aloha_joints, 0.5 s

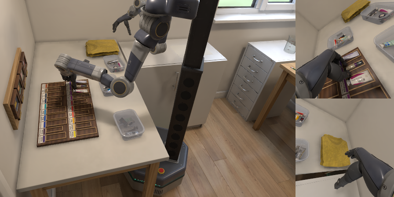R joints 13 11 24 119 18 -98 -30, 402 -339 153, 0 0 -100, 100 0 0, 96, tips 15 -12 123, 21 106 124, 4 106 125, -13 107 122, -28 104 102. L joints 47 33 -54 74 58 -77 -52, 501 195 33, -11 -4 -99, -56 83 3, 11, tips 15 -29 125, 15 -65 126, 6 -43 74, -10 -41 65, -21 -39 60. Torso joints 665. Base. Camera -73 1126 804, 13 -77 -63, -97 -23 9
[0.823, 0.584, -0.937, 1.290, 1.019, -1.352, -0.913, 0.11, 0.015, -0.029, 0.125, 0.015, -0.065, 0.126, 0.006, -0.043, 0.074, -0.010, -0.041, 0.065, -0.021, -0.039, 0.060, 0.228, 0.184, 0.416, 2.081, 0.308, -1.711, -0.530, 1.00, 0.015, -0.012, 0.123, 0.021, 0.106, 0.124, 0.004, 0.106, 0.125, -0.013, 0.107, 0.122, -0.028, 0.104, 0.102, 0.665, 0.000, 0.000, 0.000]

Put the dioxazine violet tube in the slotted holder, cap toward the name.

[0.835, 0.623, -0.948, 1.377, 1.038, -1.412, -0.825, 0.19, 0.015, -0.024, 0.125, 0.015, -0.070, 0.126, 0.006, -0.044, 0.074, -0.010, -0.041, 0.065, -0.021, -0.039, 0.060, 0.228, 0.184, 0.416, 2.081, 0.308, -1.712, -0.531, 1.00, 0.015, -0.012, 0.123, 0.021, 0.106, 0.124, 0.004, 0.106, 0.125, -0.013, 0.107, 0.122, -0.028, 0.104, 0.102, 0.665, 0.000, 0.000, 0.000]
